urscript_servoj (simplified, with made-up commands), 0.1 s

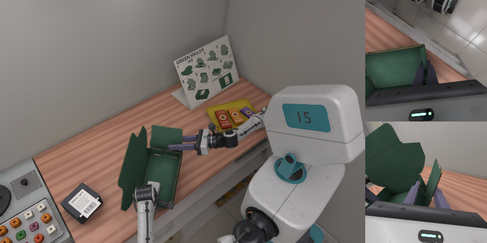R joints 65 27 -76 120 9 -57 -101, 540 77 152, 77 58 -26, 53 -81 -24, 43. L joints 77 76 -75 117 93 -77 73, 426 293 33, 16 -25 -95, -52 80 -30, 9. Torso joints 313. Base. Camera 2 571 1108, 47 -48 -74, -72 -69 0
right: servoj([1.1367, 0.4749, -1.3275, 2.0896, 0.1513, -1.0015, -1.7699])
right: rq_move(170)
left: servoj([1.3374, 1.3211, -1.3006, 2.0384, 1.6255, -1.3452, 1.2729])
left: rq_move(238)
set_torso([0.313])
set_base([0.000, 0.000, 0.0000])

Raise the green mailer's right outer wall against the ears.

right: servoj([1.1377, 0.5963, -1.2933, 2.2703, 0.2600, -1.0779, -1.7817])
right: rq_move(184)
left: servoj([1.3384, 1.3208, -1.3003, 2.0396, 1.6241, -1.3473, 1.2785])
left: rq_move(255)
